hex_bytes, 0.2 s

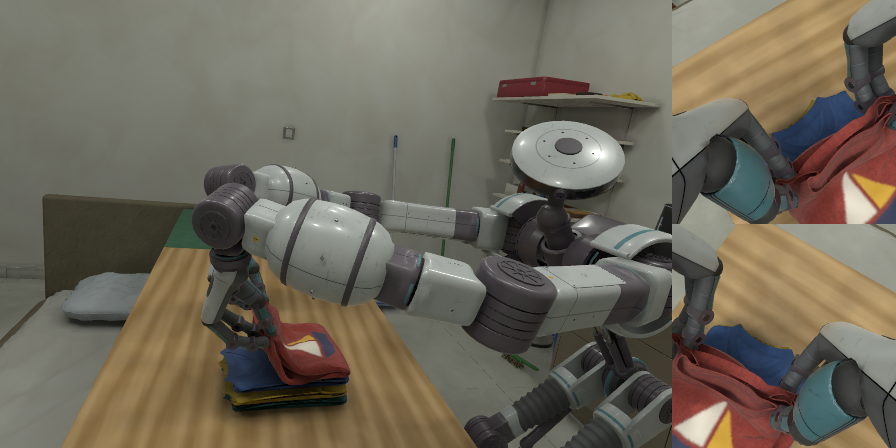R -124 394 922, 71 70 0, -67 68 -28, 0, tips 23 49 153, 30 71 154, 5 61 154. L -90 395 772, 66 70 27, 73 -69 0, 0, tips 22 -46 154, 31 -65 156, 6 -61 153. Base. Camera 551, 3 22 97, 99 -11 0

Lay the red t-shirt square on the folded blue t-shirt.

7DF8A382781B7E07FDFFF8008008008008008008008008007D475E826800800800FFF800800800800800800800800800800800800
